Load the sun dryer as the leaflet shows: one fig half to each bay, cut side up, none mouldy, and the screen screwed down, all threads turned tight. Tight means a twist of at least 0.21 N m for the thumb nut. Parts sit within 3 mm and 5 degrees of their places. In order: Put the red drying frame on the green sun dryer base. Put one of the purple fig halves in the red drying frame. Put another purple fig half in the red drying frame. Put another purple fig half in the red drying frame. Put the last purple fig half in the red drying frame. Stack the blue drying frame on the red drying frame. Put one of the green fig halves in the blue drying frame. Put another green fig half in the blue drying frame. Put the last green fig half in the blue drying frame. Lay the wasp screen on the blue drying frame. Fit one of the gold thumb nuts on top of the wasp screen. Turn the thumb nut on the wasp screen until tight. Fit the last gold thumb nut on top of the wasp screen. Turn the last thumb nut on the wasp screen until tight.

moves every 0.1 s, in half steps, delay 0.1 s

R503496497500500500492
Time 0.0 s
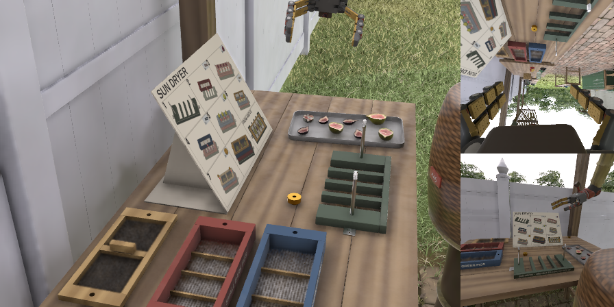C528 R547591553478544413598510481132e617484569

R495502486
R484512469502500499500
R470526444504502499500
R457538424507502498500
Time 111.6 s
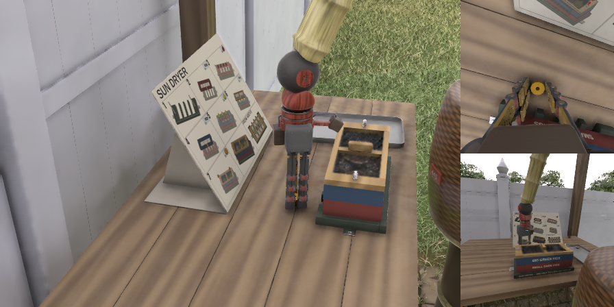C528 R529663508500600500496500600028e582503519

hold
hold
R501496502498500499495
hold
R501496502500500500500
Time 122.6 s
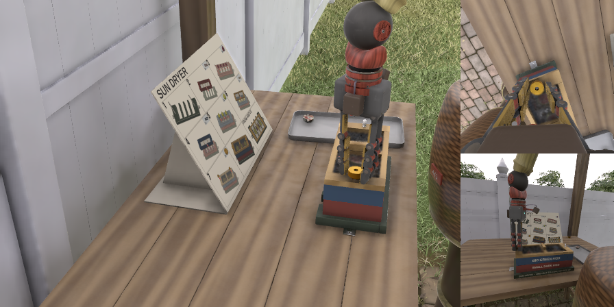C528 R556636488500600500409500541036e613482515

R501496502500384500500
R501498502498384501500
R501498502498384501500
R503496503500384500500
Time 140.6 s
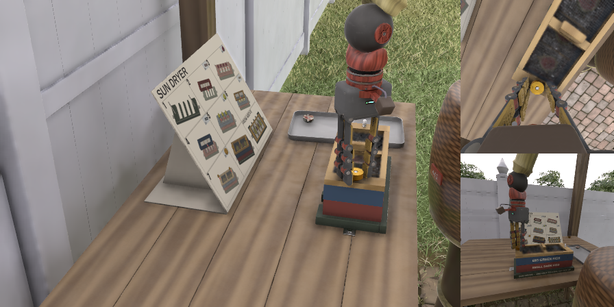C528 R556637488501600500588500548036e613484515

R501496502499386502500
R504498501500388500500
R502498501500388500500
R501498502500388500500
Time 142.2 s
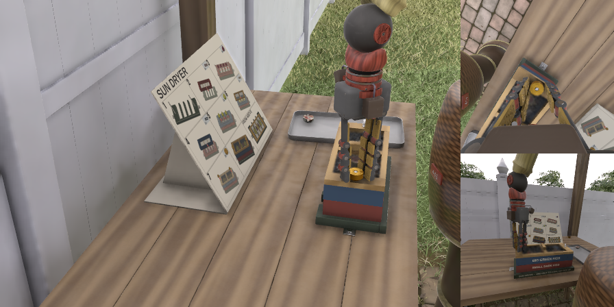C528 R556637488501600500407501463028e612483514

hold
hold
hold
R501496502500544500500
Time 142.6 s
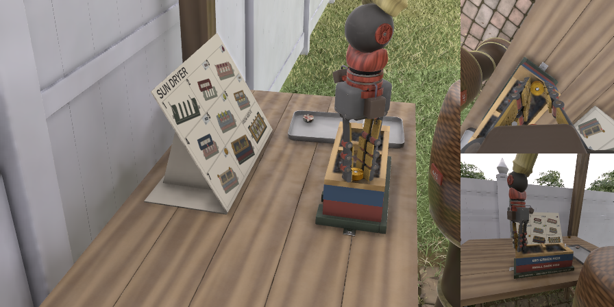C528 R556637488500600500407500462027e612483514

R501496502500588500500
R501496502500610500500
R501496502500612500500
R501496502500612500500
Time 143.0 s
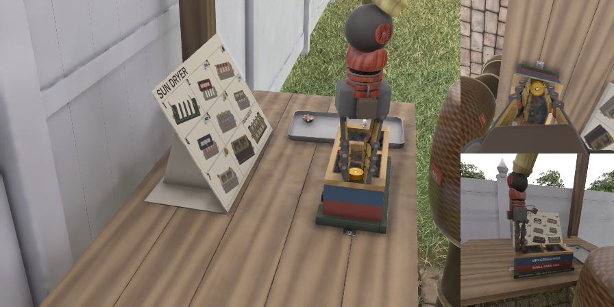C528 R556637488500600500402500521027e612483514

R502496501500612500500
R504496501500612500500
R504496501500612500500
R504496501500610500500
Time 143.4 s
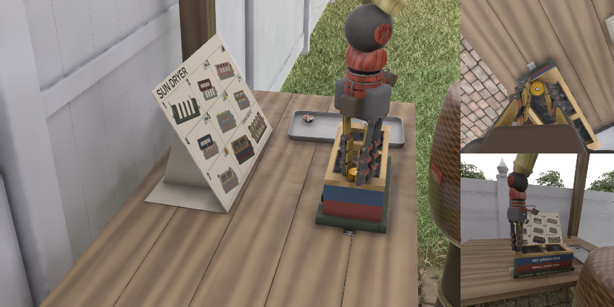C528 R556637488500600500447500585027e612483514

R504496501501610498500
R504496501501612498500
R504496501500606500500
R504496499500580500500
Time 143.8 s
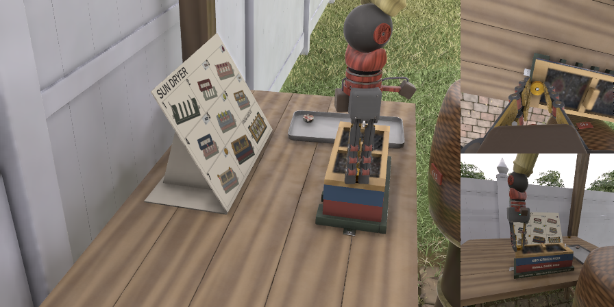C528 R555637488500600500523500597027e612483515

R504496499500550500500
R504496499500534500500
R504496499500530500500
R504496499501530498500
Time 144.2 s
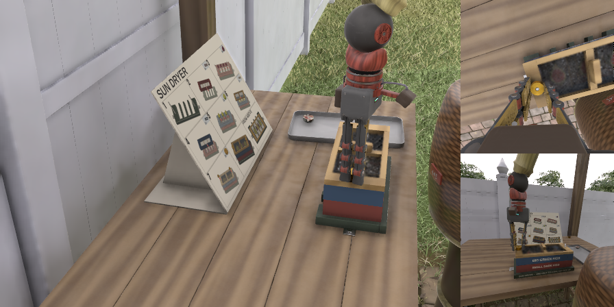C528 R556637489500600500556500583027e613483514

R502496499501530498500
R502496499500530500500
R502496499500528500500
R502496499498522499500
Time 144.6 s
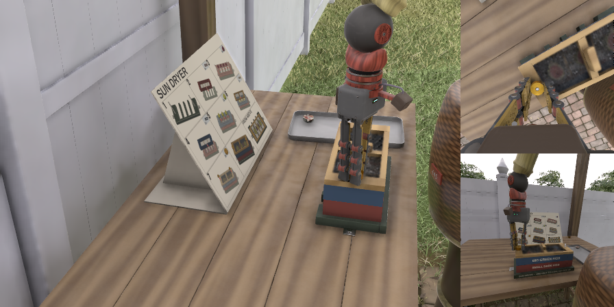C528 R556637489500600500572500569027e612483514

R502496499498516499500
R501496502500496500500
hold
hold
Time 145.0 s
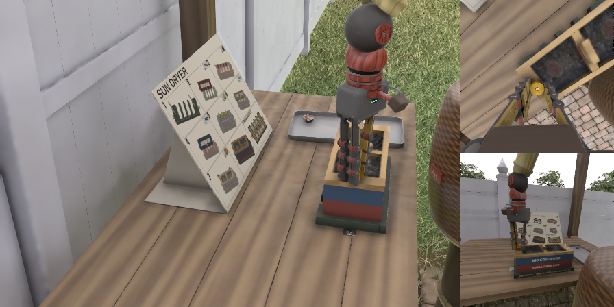C528 R556637489500600500575500566027e612483514

hold
hold
R501496502500508500500
R501496502500518500500
R501496502500526500500
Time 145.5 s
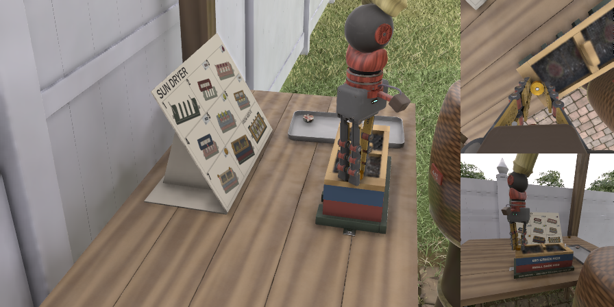C528 R556637489500600500577500564027e612483514

R502496501500528500500
R502496501500520500500
hold
hold
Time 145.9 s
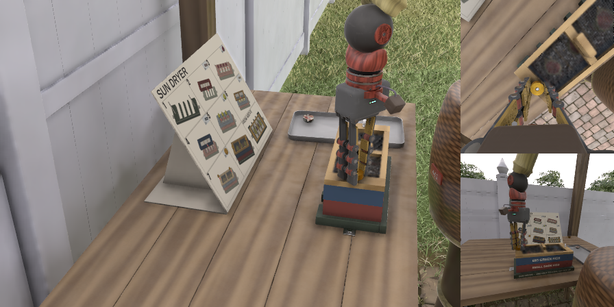C528 R556637489500600500585500552027e612483514

R501496502499502502511
hold
hold
hold
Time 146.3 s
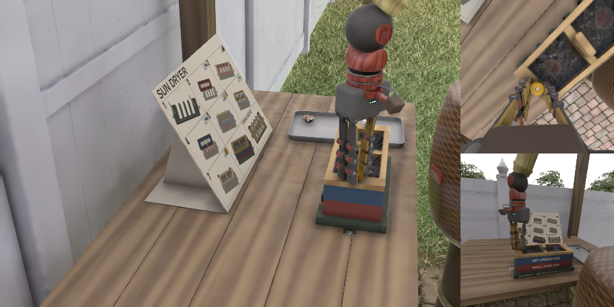C528 R556637489500600501586500552027e612483514

hold
hold
hold
hold
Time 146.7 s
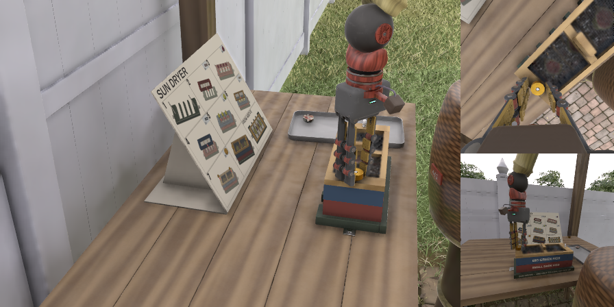C528 R555637489499600500586500551038e612483514

hold
hold
R502472501
R501444502500500500504
R499424510
